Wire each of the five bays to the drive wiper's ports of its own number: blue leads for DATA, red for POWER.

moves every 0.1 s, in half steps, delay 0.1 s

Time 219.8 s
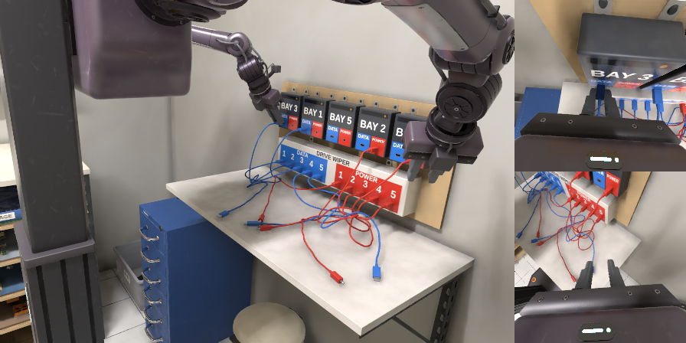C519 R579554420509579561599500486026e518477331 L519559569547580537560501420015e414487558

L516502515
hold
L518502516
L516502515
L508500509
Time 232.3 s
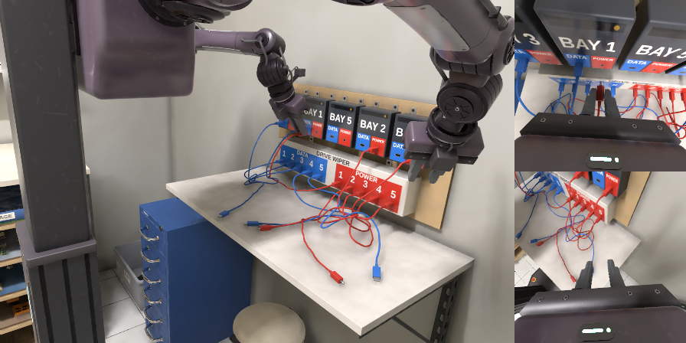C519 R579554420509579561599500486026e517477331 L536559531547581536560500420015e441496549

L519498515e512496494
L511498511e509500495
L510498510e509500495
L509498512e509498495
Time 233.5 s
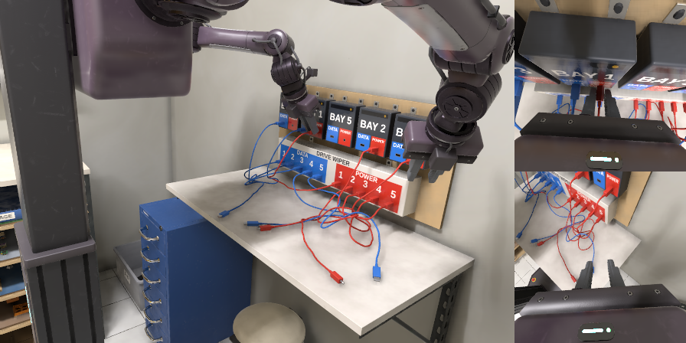C519 R579554420509579561599500486026e518477331 L544559537546582535560500420015e445494548

L516500515
hold
hold
L507498508
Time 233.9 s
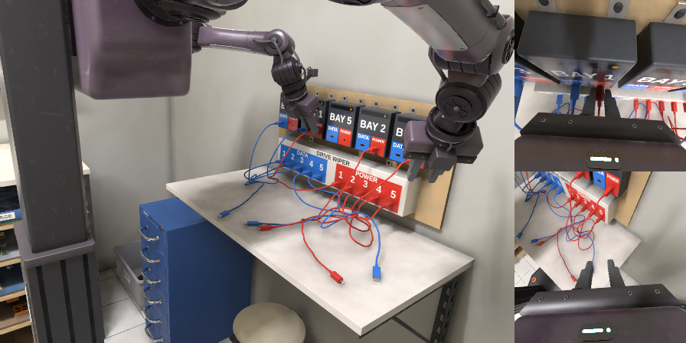C519 R579554420509579561599500486026e518477331 L544559537546582535560501420014e446494547

L499496502
L494496498
L492496497
hold
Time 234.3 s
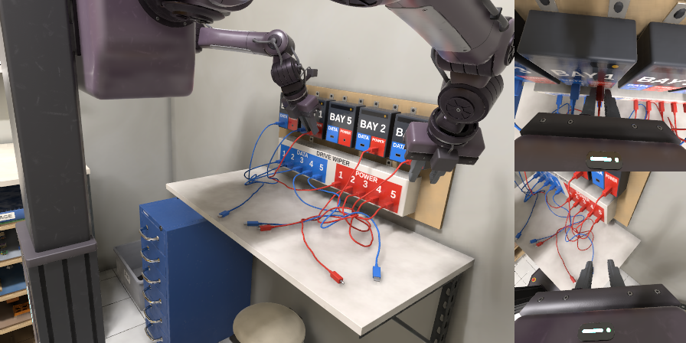C519 R580555421508579561599500486026e518477331 L544559537546581535560500420014e445494548

hold
L494496498501500498500
hold
L492496497500500500512
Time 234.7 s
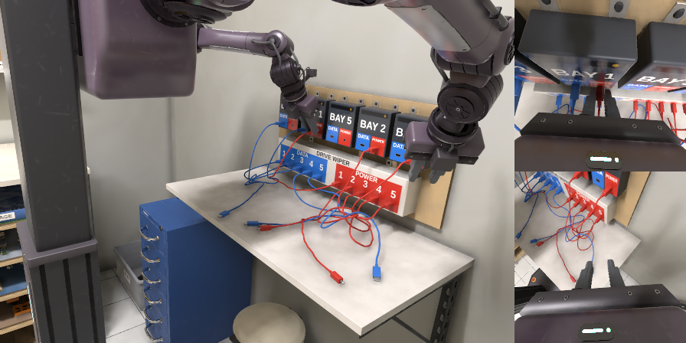C519 R580554420509579561599500486026e517477331 L544559537547581536560500420014e444494548

hold
L492496497
hold
hold
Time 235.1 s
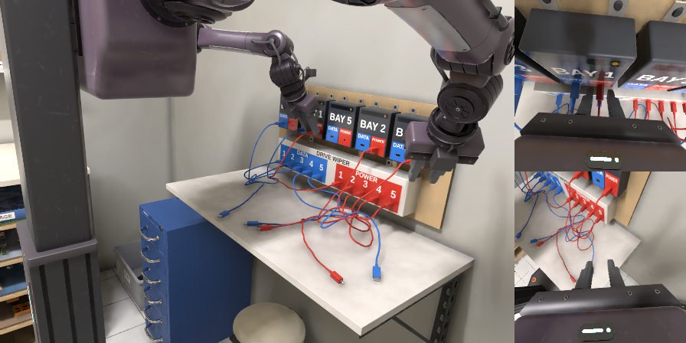C519 R579554420509579561599500486026e517477331 L543559537547581536560500420026e444494548

hold
hold
hold
R498498503499506494504 L488486496
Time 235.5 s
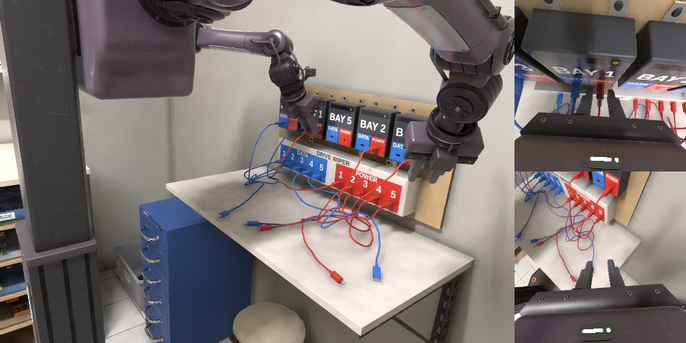C519 R579554420509579561599500486026e517477331 L543559537547581536560500420026e444494548

R497498508497514488500 L475474493500502500500
R498496516496524479500 L453470499501508498500
R499496527497536475500 L433472509501514498500
R496496538502544474500 L415484525500520500500
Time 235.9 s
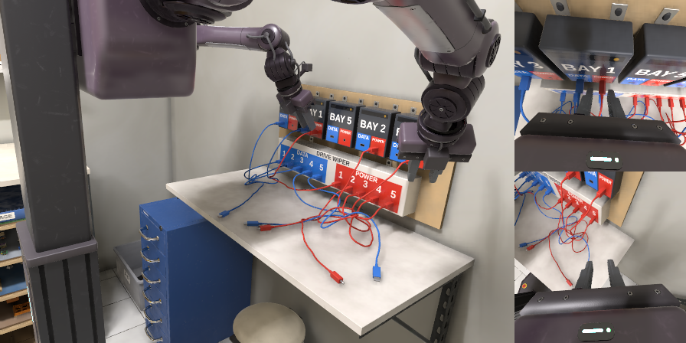C519 R580555421518579559598493479026e515476329 L540556536548580535559500419026e440493551

R493498542510548477500 L407496539500526500500e375484534
R491504538513550483500 L404502545498530499500e358480524
R487508533517552488500 L404502545498530499500e357480508
R484514523521552493500 L404502542501530498500e365478491
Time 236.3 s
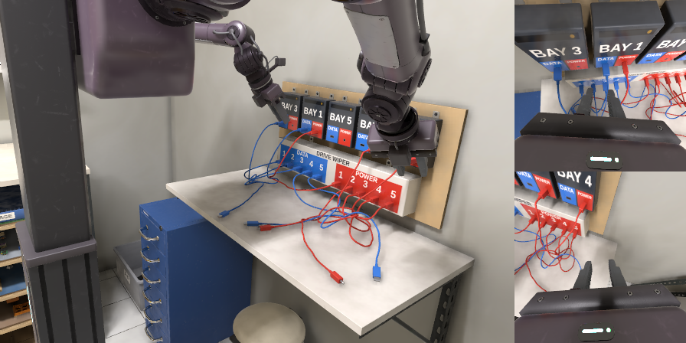C519 R579554430550571550583479448030e517477330 L522553542554580527544500410026e413489558

R484518518521552496500 L403502541501530498500
R481526508520552498500 L404502542500530500500
R479532501519552502500 L403502544500530500500
R478536496518552503500 L402502545500530497500
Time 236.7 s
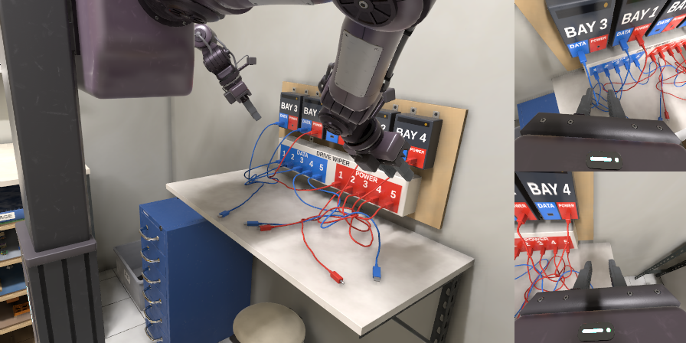C519 R575559435572562533550488414030e527481338 L498554553559580512520500402026e383484554

R476538492516550505500 L407502542500528497500
R477534490514542505500 L427500532500522500500
R482526491509530505500 L448500521500516500500
R484526488506524505500 L459500517500514500500
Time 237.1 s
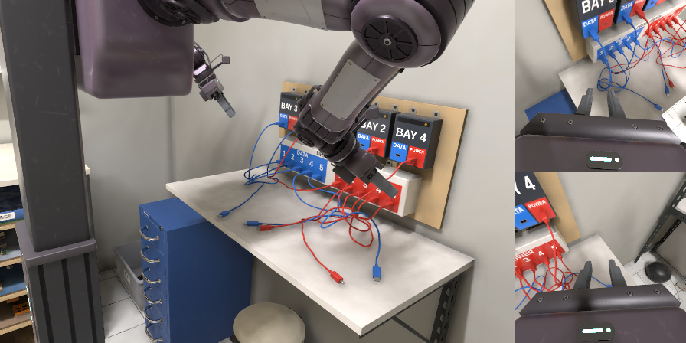C519 R570567434578562513516501401030e536489349 L479554562562579500500500400026e366478545

R484526488506524505500 L459500517500512500500
R481528488505528506500 L465500513500510500500
R477532484505530506500e469574504 L471500511500508500500
R473536482507532508500e472568506 L477500507500508500500
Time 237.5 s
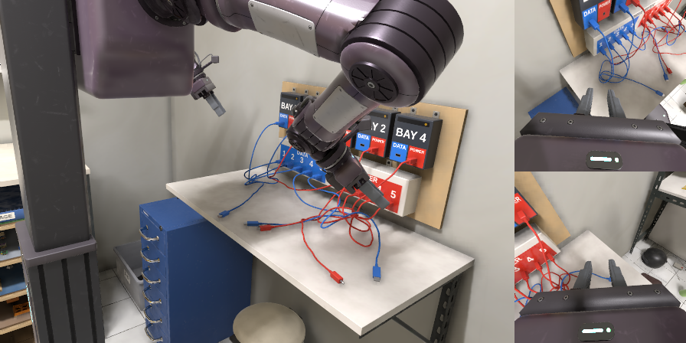C519 R568572433577564503499506400030e534500350 L471554566562579494491500400026e362475542

R472540481507538508500 L484500505
R459552478506546512500
R450558476505552516500 L498498499
R446558476502554517500
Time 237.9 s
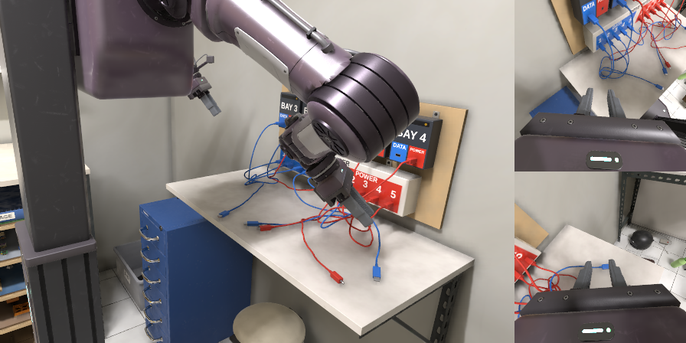C519 R560583429569570482466509406030e527516353 L467555568561579492487500401026e360475541

R445556480501550516500
R445554483501546516500
R454546487500538513500
R471530492499524507500
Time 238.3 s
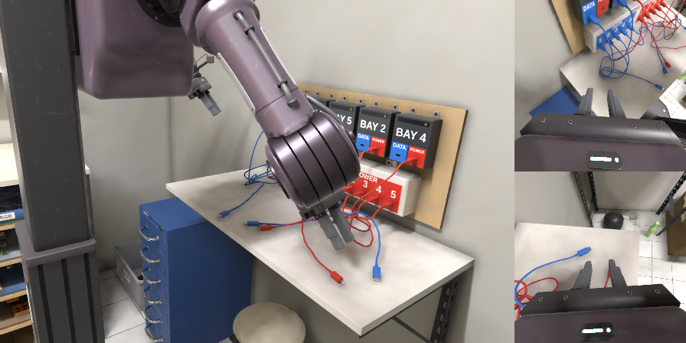C519 R549594425550577462435504424030e516531359 L467555568561579492487500401026e360475541

R485516493499512504500
R494508495500506503500
hold
hold
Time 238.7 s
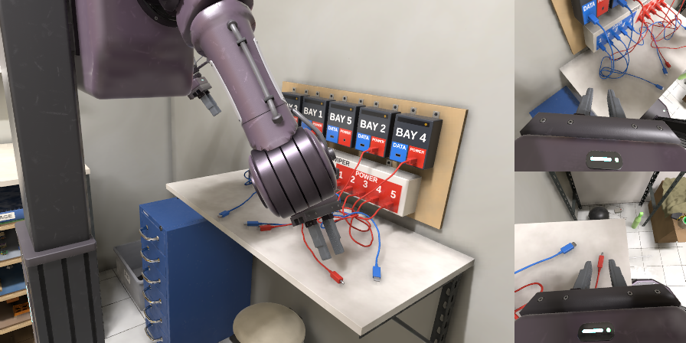C519 R544600423538580454423500436030e512536362 L467555568561579492487500401026e360475541

hold
R500500497
R501502496
L501498496
R501500496
L501498496
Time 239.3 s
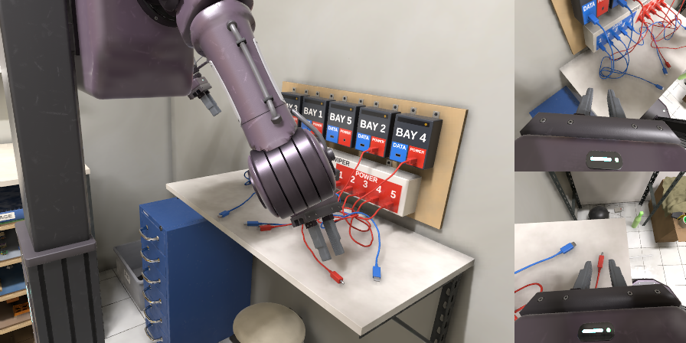C519 R544601423538580454423500436030e512536362 L467555568561579492487500401026e360475541

hold
hold
R501510496498500499500
R505520494497500498500
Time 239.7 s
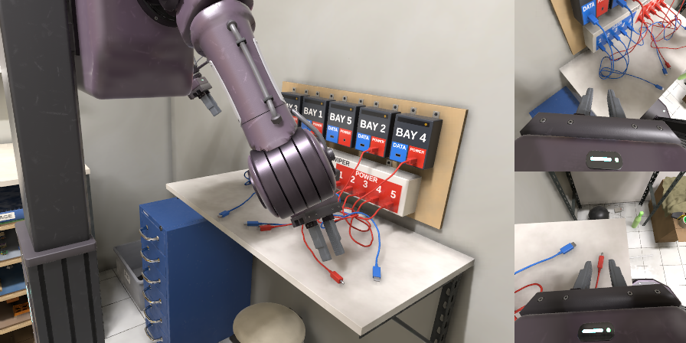C519 R544601423539580454423500436030e512536362 L467555568561579492487500401026e360475541

R509532489496500495500
R508542486496500495500
R507536488495500496500
R505524494497500498500
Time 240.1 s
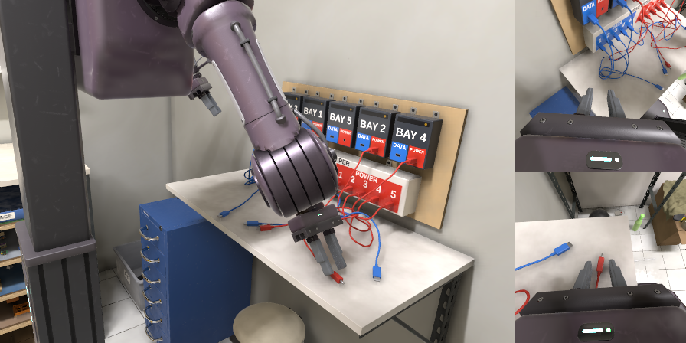C519 R545609421541577451423500436030e513536363 L467555568561579492487500401026e360475541

R501512496
hold
hold
R500502497500500500469
hold
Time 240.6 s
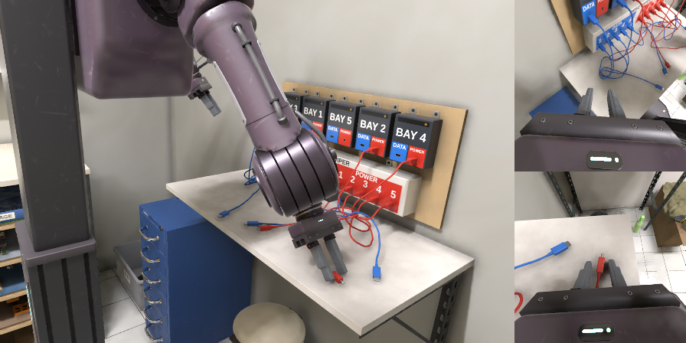C519 R546610421542576450423500436030e513536365 L467555568561579492487500401026e360475541

hold
R500502497502500501500
R500502497
hold
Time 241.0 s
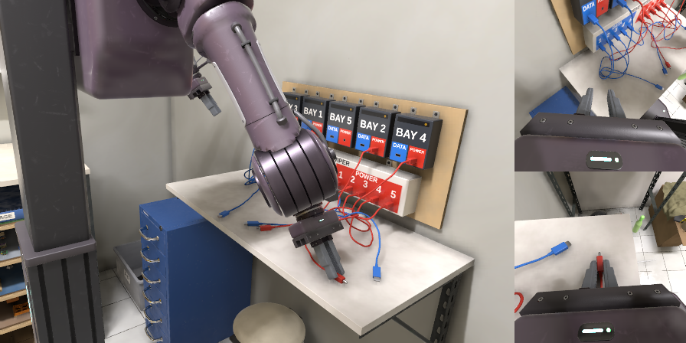C519 R546610421542576450423500436011e513536365 L467555568561579492487500401026e360475541

hold
hold
R498486496
R497468498
R499444504500496500500
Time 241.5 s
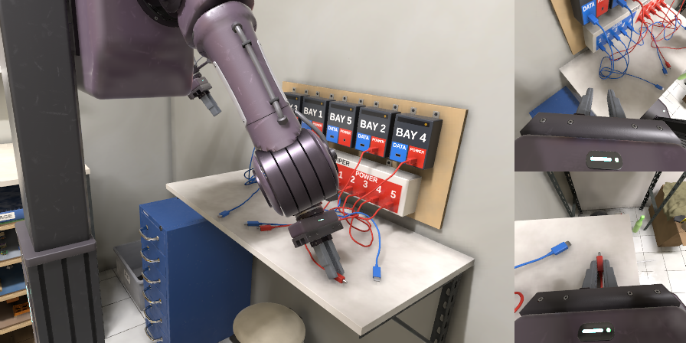C519 R546609421542576450423500436010e513536364 L467555568561579492487500401026e360475541

R499426517500490500500
R500418536500480500500
R498422554500470500500
R497428569500464500500
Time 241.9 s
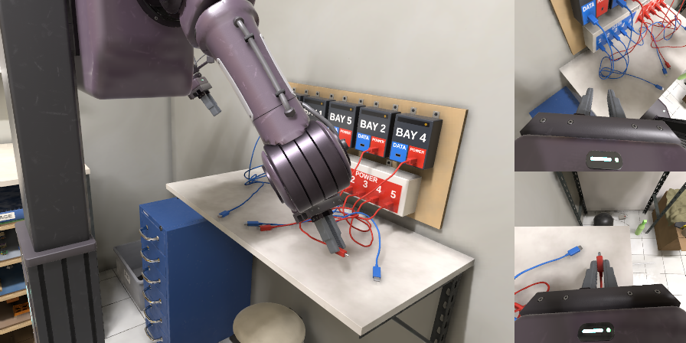C519 R546595425546576454429500430010e517533363 L467555567561579492487500401026e360475541

R498432577500460500500
R499434580500456500500
R498438582500454500500
R497442586500452500500
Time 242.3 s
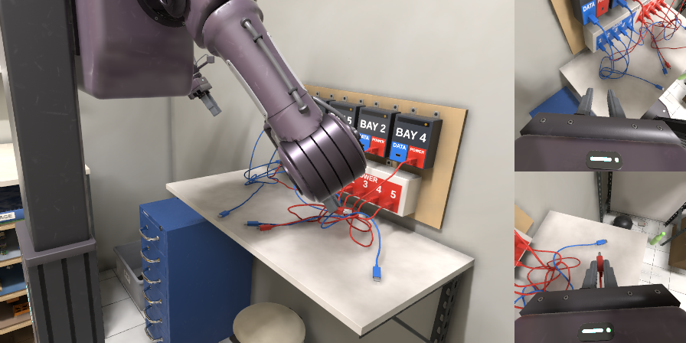C519 R546579442557576470454500411010e522532369 L467555568561579492487500401026e360475541

R499446590500452500500
R499450593500450500500
R498454594502448501500
R498460597503448500500
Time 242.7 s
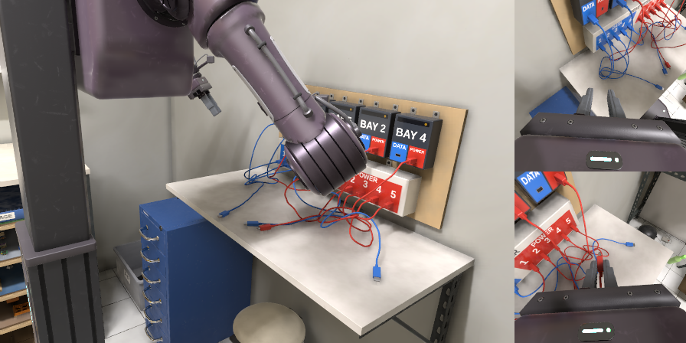C519 R545567463564576492489499401010e524533378 L467555568561579492487500401026e360475541

R498468597501448498500
R498476597500446500500
R498482597502446501500
R499490590502450501500
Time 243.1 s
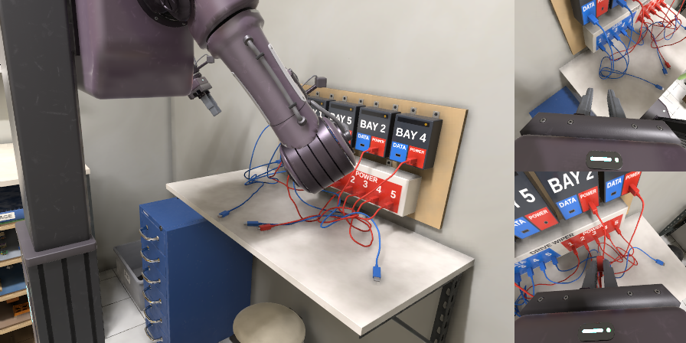C519 R545560485562576518529499404010e522537387 L467555568561579492487500401026e360475541

R502498580502458501500
R503504558502470501500
R504506534500482500500
R503504512
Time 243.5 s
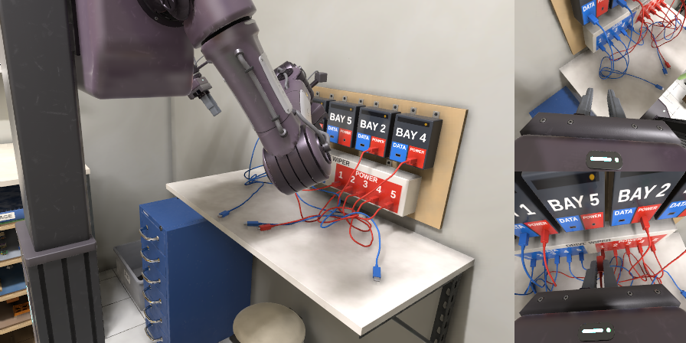C519 R545559502553577536556500417010e516541396 L467555568561579492487500401026e360475541

R503500500
R502500497
hold
R500498497
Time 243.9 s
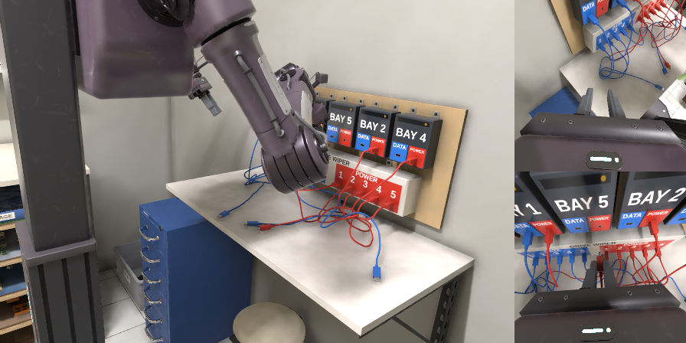C519 R546560505551577538560499420010e516541397 L467555567561579492487500401026e360475541

hold
hold
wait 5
R521498506
R541498516500500503500
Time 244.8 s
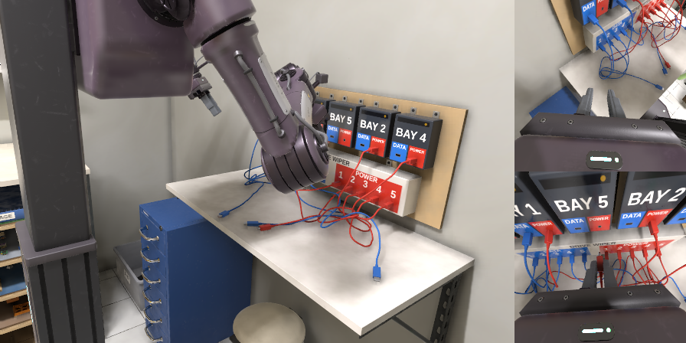C519 R547560505551577538560499420010e516541397 L467555568561579492487500401026e360475541

R546498523
R539498525e507490536
R530496520500498500500e512488530
R522498514e506490522
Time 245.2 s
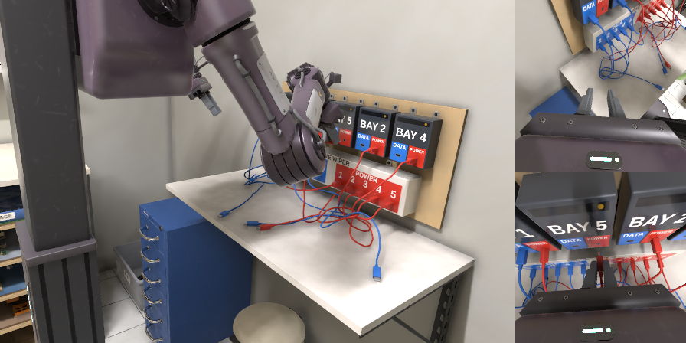C519 R555560510550577538560500420010e516541403 L467555568561579492487500401026e360475541

R515498509e505492516
R512496507
R514498505
R517500508
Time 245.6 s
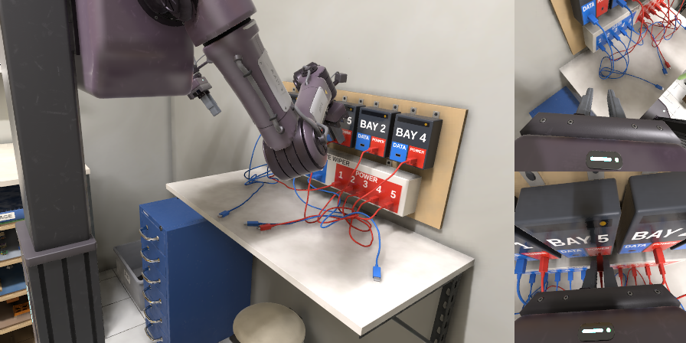C519 R559560514550578538561500421010e517540407 L467555567561579492487500401026e360474541

R520500510
R521502512
R517502508
hold
